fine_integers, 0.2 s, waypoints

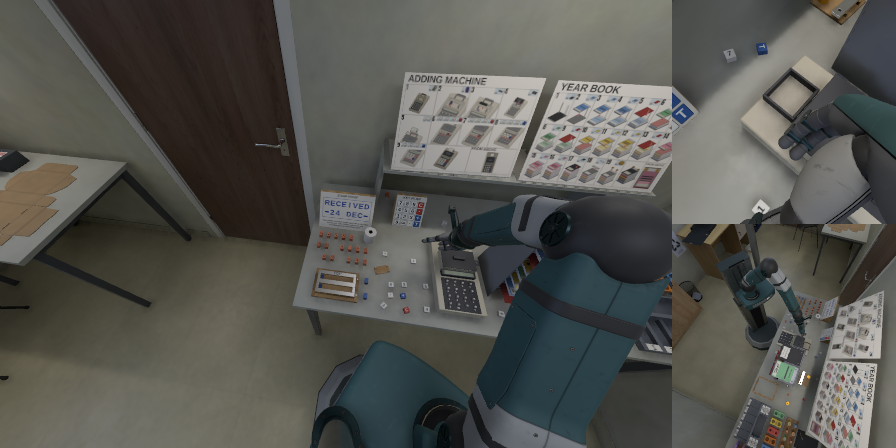R 557 200 144, -4 60 -80, 61 -62 -49, 73, tips 17 2 125, 21 91 125, 4 90 125. Base. Camera -3 218 851, 46 36 -81, 62 -79 0
55664,19957,14381,-23678,-8311,-2273,7336,1741,237,12458,2139,9145,12532,442,9000,12545,0,0,0

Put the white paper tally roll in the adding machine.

54047,26429,13545,-22346,-10140,-4633,7560,1491,122,12429,2141,9195,12526,437,9210,12518,0,0,3
